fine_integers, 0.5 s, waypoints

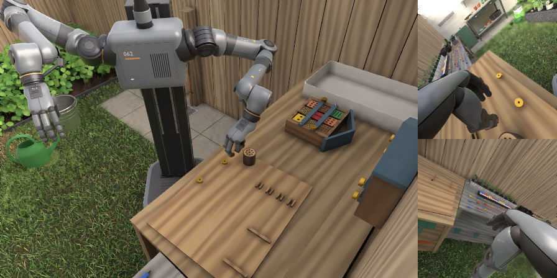R 451 -260 354, 0 1 -100, 94 34 1, 96, tips 17 -13 122, 29 106 123, 6 107 125, -18 107 121. L 382 322 126, -2 0 -100, -64 77 1, 39, tips 17 -19 123, 26 -74 124, 6 -75 124, -13 -40 66. Base. Camera 1196 233 946, -73 -1 -68, 3 100 -5
45089,-26039,35369,-18102,-25674,-108,9600,1684,-1274,12192,2906,10598,12349,560,10701,12461,-1797,10680,12108,38228,32203,12634,10689,-29376,-118,3888,1726,-1924,12325,2604,-7438,12443,560,-7485,12404,-1309,-4005,6647,0,0,0

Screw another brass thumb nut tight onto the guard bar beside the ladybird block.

45105,-26029,35368,-18093,-25666,-114,9600,1682,-1267,12195,2905,10594,12351,560,10697,12462,-1797,10676,12109,42803,20913,11861,5381,-30809,-27,3909,1717,-1935,12325,2629,-7500,12442,560,-7528,12411,-1324,-4003,6657,-1,0,2
